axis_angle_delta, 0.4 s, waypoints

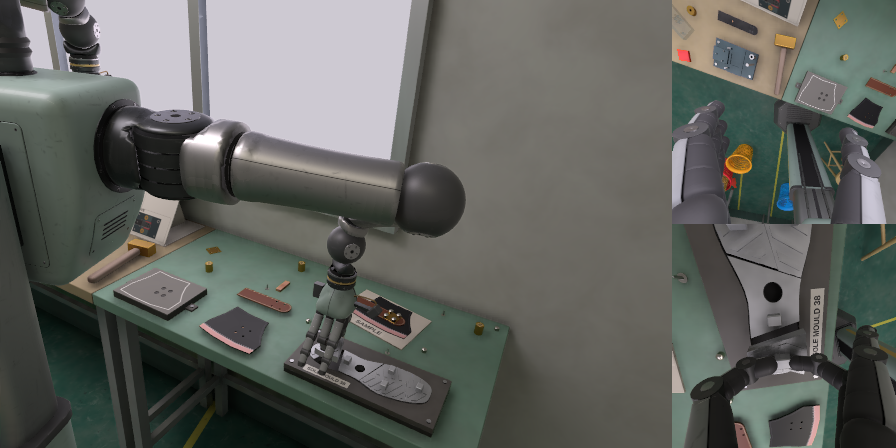R 268 -452 61, -10 2 -99, -96 28 10, 11, tips 0 -16 129, 23 86 142, 0 13 130, -23 89 140. L 446 190 395, 0 0 -100, 0 -100 0, 126, tips 0 76 145, 23 -74 147, 0 -74 147, -23 -74 147. Base. Camera -495 -558 701, 90 14 -42, 19 -98 8

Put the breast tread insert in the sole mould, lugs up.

right position: 0.1 -0.1 -0.4; gripper: 0.0; thumb: 0.0 1.5 -1.0; index: 0.0 0.2 -0.2; middle: 0.0 -2.3 -1.6; ring: 0.0 0.0 0.0
left position: 0.0 0.0 0.0
base: 0.0 0.0 0.0
